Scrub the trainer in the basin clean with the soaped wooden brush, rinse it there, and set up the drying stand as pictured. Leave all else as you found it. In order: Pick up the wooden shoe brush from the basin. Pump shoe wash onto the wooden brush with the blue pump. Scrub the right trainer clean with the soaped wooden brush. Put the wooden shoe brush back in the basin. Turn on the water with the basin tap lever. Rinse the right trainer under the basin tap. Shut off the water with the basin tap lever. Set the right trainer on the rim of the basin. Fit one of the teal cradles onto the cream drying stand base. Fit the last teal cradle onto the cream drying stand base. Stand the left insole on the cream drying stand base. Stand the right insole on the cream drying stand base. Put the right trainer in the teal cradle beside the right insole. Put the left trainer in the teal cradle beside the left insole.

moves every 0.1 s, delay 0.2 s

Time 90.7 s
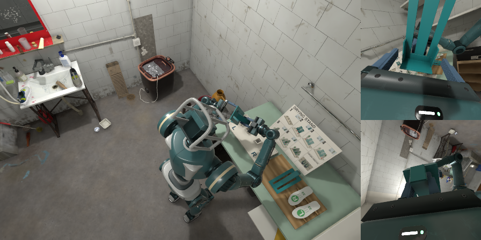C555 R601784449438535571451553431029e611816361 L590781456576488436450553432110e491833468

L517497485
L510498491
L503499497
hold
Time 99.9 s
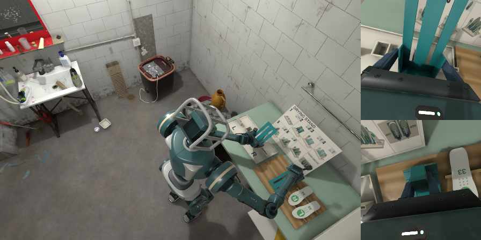C555 R694849379542588521544500410029e618803315 L644844446572560535544499410108e534821451

L464474495496509517500
L467478502495513524500
R500489500 L469480506493518527500
R499467500 L469480507491523526500
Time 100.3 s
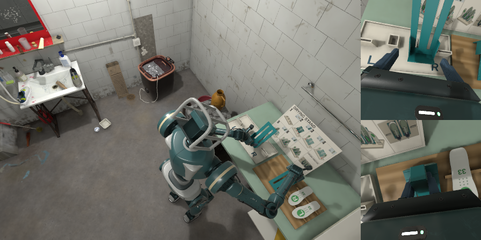C555 R694849379542588521544500410029e618803315 L628832444561576523533502406108e532820458

R495451505503501502500 L469478508489528521500
R485451512507502505500 L470476507488531515500
R473460523513504510500 L472476507486533507500e491484532
R461468533518506514500 L473476507485533499500e482485538
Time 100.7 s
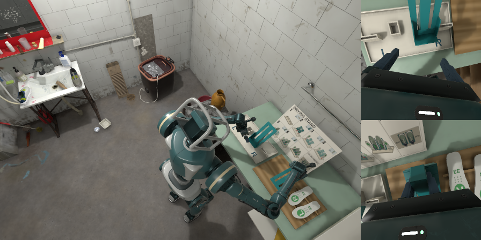C555 R692832382540589524542505410029e620799314 L616824447538592492496493400108e533813467

R452474540521506518500 L474475508485531492500e475491535
R448476542521506520500 L475474507485529485500
R447475542520506522500 L478474507486526479500
R447476542519505524500 L479475507488522474500
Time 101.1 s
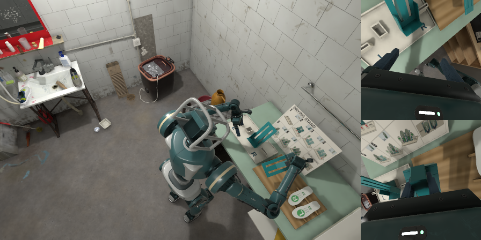C555 R673820396522586545529539412029e620801316 L605813449536583457451478416108e524810481

R447475542517504525500 L481475508489518470500
R447475542515503526500 L482475508490513467500
R447474541513502526500 L483475509492509465500
R447474540512502527500 L483475509494505464500
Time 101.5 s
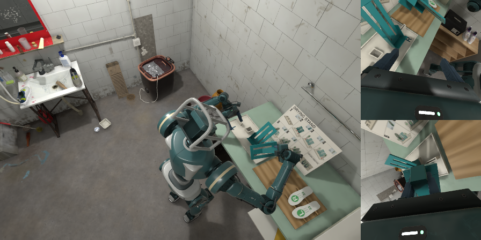C555 R651809414496576564505565424029e619807324 L596802453551556435424494435108e509818482

R447474539510500528500 L483474510495501464500
R447473539508499528500 L483475511496497463500e474527470
R447473539505497528500 L483475511497494463500e479527463
R447474538503496528500 L483475511498493463500
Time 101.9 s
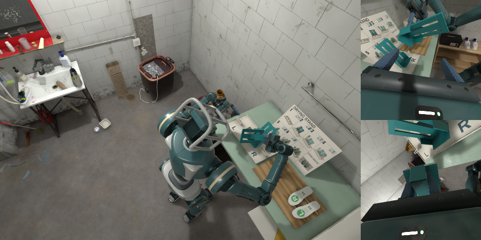C555 R628798430469560574476571433029e617813338 L589791457570519431429530437108e496829473

R448474537502495528500 L486480509498494471500
R449474536501494527500 L493490505499497485500
R461478528501495521500
R480489514
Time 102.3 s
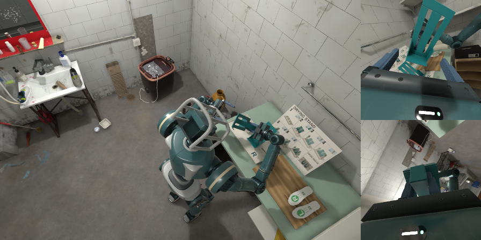C555 R606787445444540572454558432029e614815355 L583784460577488437451554431108e492836461

R495497503501500503500
R500500499500500501500
hold
hold
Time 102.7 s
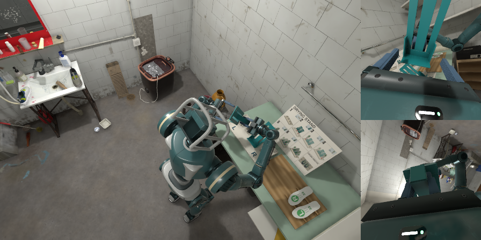C555 R601784449438534571451553431029e612816359 L583784460576488437451554431108e492836461

R501500500
L506497495
L517493487
L524491481500501500500
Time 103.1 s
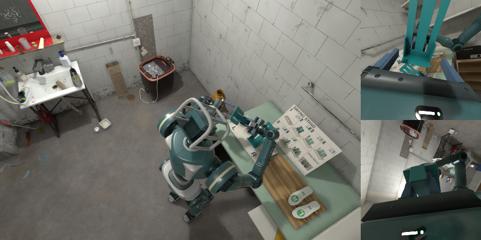C555 R601784449438535571451553431029e612816359 L584783460576488437451554431108e493836461

L524492481
L521495483
L519497484
L514498488501500500500
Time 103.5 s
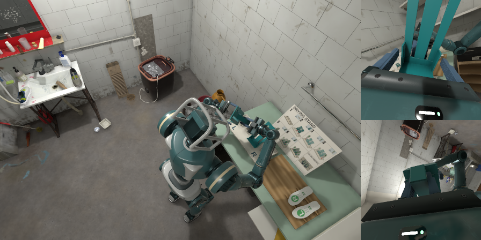C555 R601784449438535571451553431029e612816359 L593780453576488436450554432108e499835460

L507499494
hold
hold
L500500500500500500460
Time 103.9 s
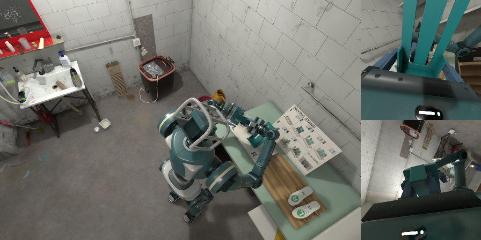C555 R601784449438535571451553431029e612816359 L598780449576489436450554432108e504834459

L500500500500500500460
L500500500500500500460
L500500500500500500460
L500500500500500500490
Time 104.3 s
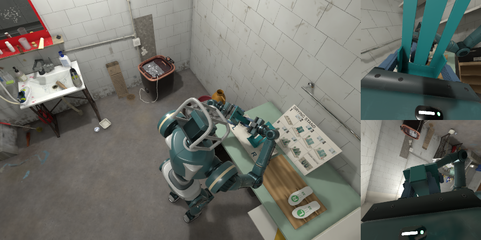C555 R601784449438535571451553431029e612816359 L598780449576489436450554432094e504834459

L500500500500500500490
L500500500500500500490
hold
hold
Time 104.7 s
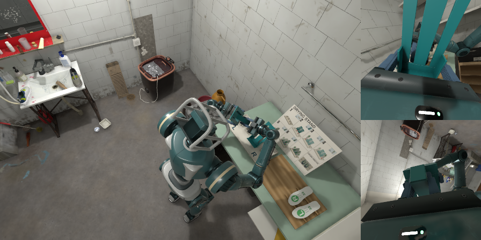C555 R601784449438535571451553431029e612816359 L598780449576489436450554432094e504834459

hold
hold
hold
R500500500500500500533
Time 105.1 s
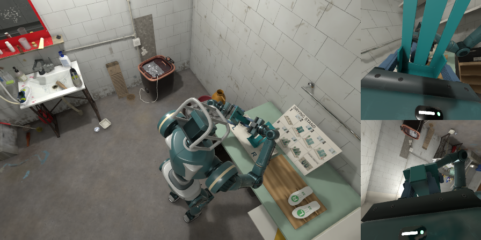C555 R601784449438535571451553431029e612816359 L598780449576489436450554432094e504834459

hold
hold
hold
hold
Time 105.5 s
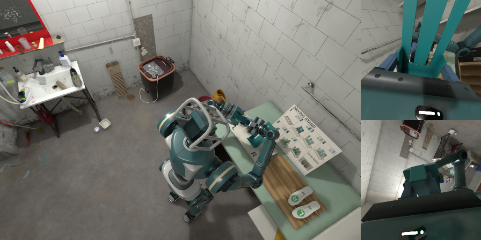C555 R601784449438535571451553431029e612816359 L598780449576489436450554432094e504834459

hold
hold
hold
hold
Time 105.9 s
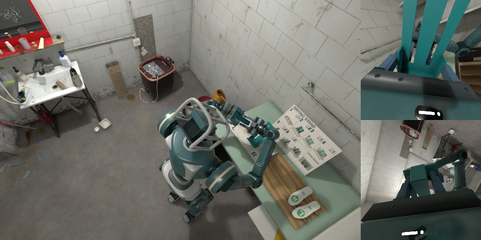C555 R601784449438535571451553431054e612816359 L598780449576489436450554432094e504834459

hold
hold
hold
L499499501
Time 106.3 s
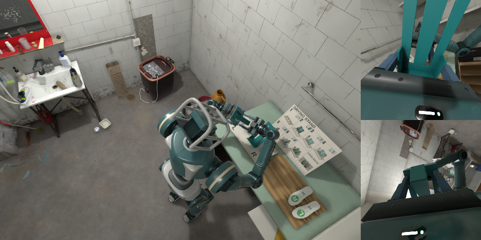C555 R601784449438535571451553431062e612816359 L598780449576489436450554432094e504834459

hold
R508495490
R521487474
R532486463499501501522 L497502502
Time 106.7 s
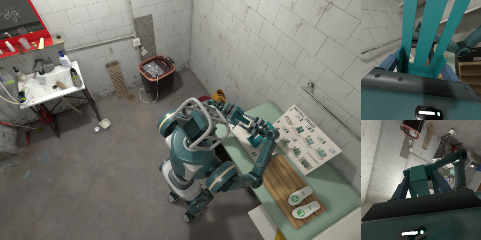C555 R602784448438535571451553431062e613815358 L597780450576489436450554432094e504834460

R536492462496503502500 L490505508500500502500
R537507466490506503500 L492514507500501509500
R537525471483510505500 L502526498500502520500
R539540473478513507500 L512538489501501528500e502493515
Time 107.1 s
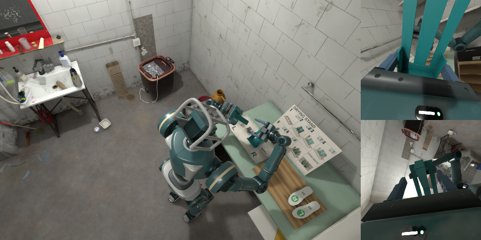C555 R616781433441538571446547430084e618811348 L595782452576493435447551432094e501834461

R540547472475516509500 L517543486501500533500e509490515
R539548470474517509500 L517544488501498535500e514488515
R538547468475518509500 L516543493502494535500e516487514
R538545465476520508500 L515542498503489533500e517489510
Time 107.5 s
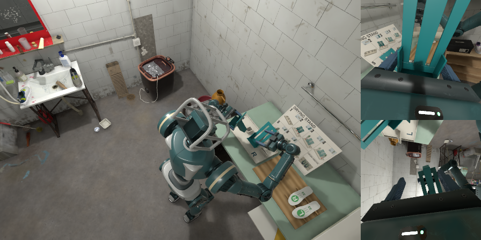C555 R631797423449553568430520432084e619810339 L600797447572522435431527433094e502832466

R537542461477521507500 L514539503504486531500
R537540458478522507500 L514535507504482528500
R537537457479523507500 L516532513504477525500
R537535455481525505500 L518527517505473521500
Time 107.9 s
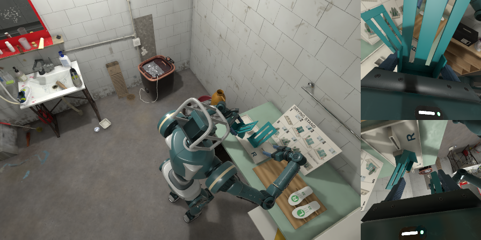C555 R649818405462572558410487457084e620807326 L607816448562561451441495420094e511825471

R538532453482526504500 L520521521506471517500
R538530451484526502500 L523514524506468511500
R538527451485526501500 L526508528506467504500
R538524449487527499500 L529501529507467497500
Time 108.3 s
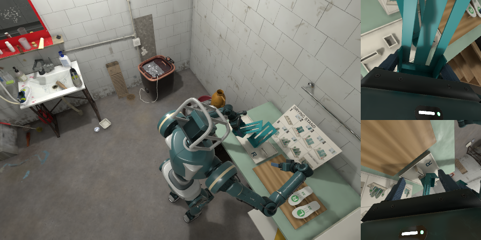C555 R665832386476584549403474498084e619803317 L616826456559579481481491402094e520822470

R538520447488527497500 L531493530507468491500
R537517445489526496500 L531489528507470487500
R537513444489525494500 L530488525506474484500
R536510443490524493500 L523498519505482485500
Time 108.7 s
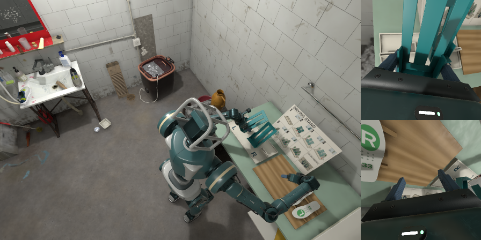C555 R679840367494591540409479534084e617801311 L627825467565575514522499402094e525821466

R535506441491524491500 L514514511503490490500
R534503440491523490500 L506528505501495495500
R533501440491523490500 L502535501
R526501453494518492500e500492493 L500530500
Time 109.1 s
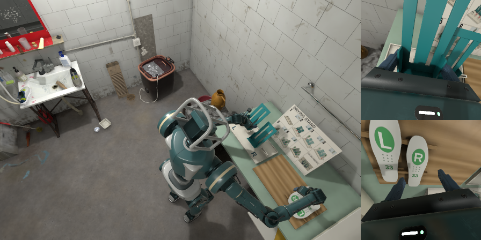C555 R696844339518596523428497569084e615797303 L635829474571561534544499410094e527823460

R513501477497509496500e500494496 L499516500
R504500494
L500500500
hold
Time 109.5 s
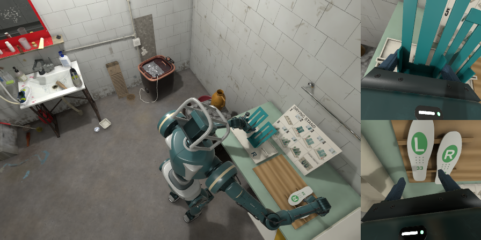C555 R703844327528595514441506580084e615794301 L635837474571561534545499410094e524825459

hold
hold
hold
R502514500502508501497 L500504500501500500500
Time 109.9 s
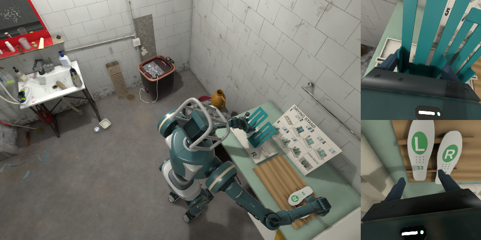C555 R704844327528595514440506580084e615794301 L635837474571561534544499410094e524825459

R505528500504516502500 L500510500
R507533501504515502500 L500513500
R508529502502510501500 L500513500
R507527503501505500500 L500513500
